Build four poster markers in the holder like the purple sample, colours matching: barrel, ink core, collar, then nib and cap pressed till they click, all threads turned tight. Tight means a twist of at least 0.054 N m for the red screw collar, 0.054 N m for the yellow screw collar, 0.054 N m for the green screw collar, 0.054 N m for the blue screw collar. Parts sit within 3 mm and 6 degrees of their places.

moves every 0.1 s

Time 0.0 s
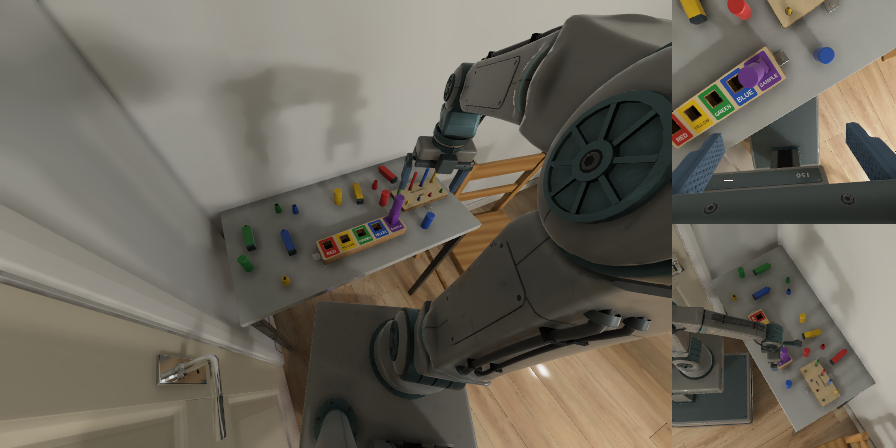C555 R558604348500600501600500492110e542517267 E504555

hold
R500498500
R500492500e500492500
R500484500e500483500
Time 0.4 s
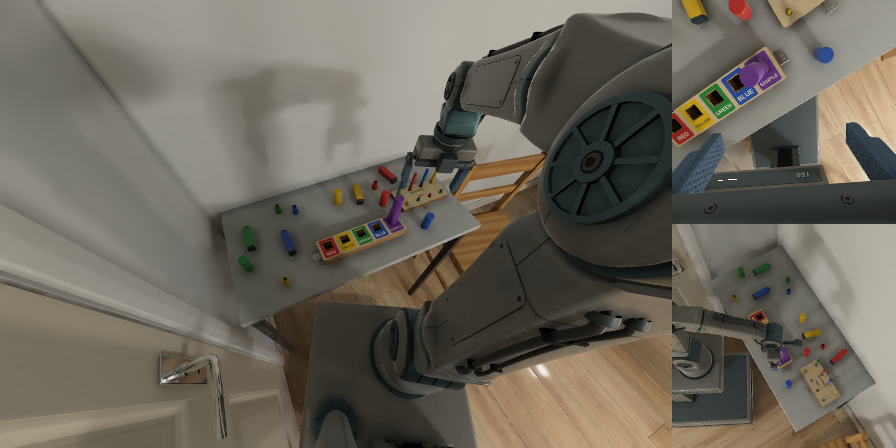C556 R558603348500600501600500492110e542517267 E504555

R500477500e500477500
R500473500e500477499
R500473500e500478499
R500477500e500478500
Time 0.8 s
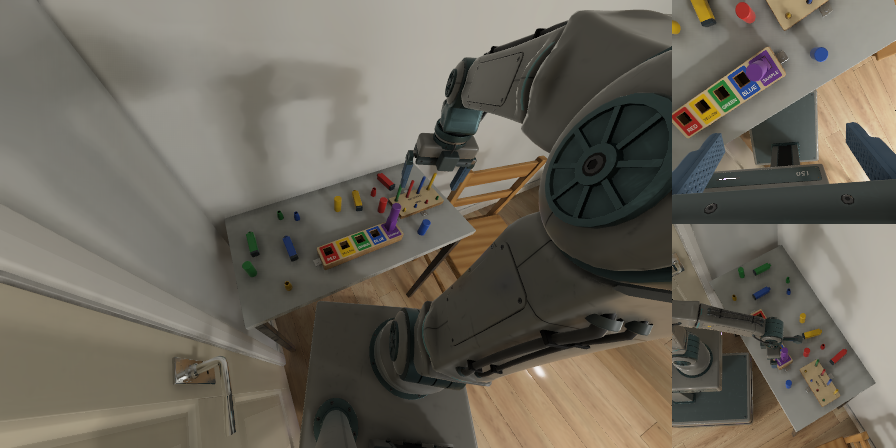C555 R558602348500600501600500492110e542518267 E504555

R500479500e500478500
R500478500e500478500
R500478500e500478500
R500479500e500478500
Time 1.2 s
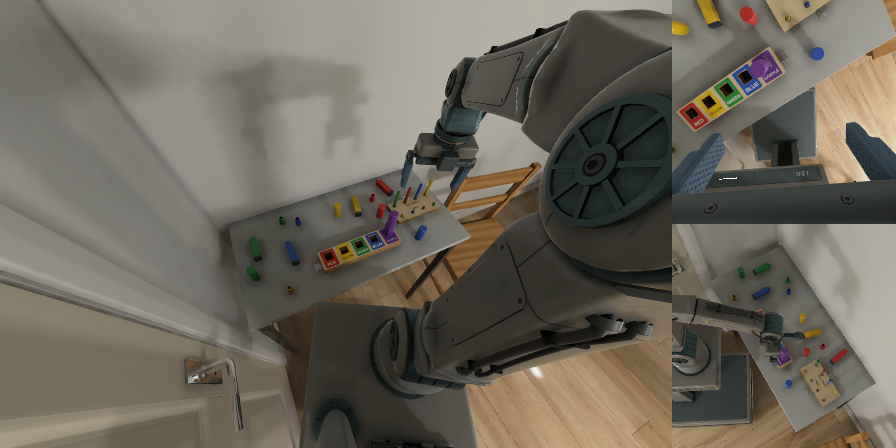C555 R558602348500600501600500492110e542518267 E504555

R500479500e500478500
R500482500e500478501
R500489500e500483502
hold
